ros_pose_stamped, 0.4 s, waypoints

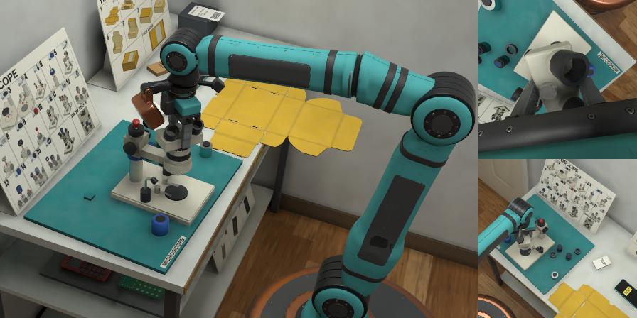R 519 -51 212, 0 0 -100, -64 77 0, 56. Camera 249 1182 1158, 8 -78 -62, -98 -18 10
pose: {position: {x: 0.5192, y: -0.0509, z: 0.2121}, orientation: {x: -0.341, y: 0.940, z: -0.001, w: 0.000}}
gripper: {position: 0.0558}

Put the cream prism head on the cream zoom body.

pose: {position: {x: 0.5189, y: -0.0507, z: 0.2071}, orientation: {x: -0.296, y: 0.955, z: -0.001, w: -0.001}}
gripper: {position: 0.0457}
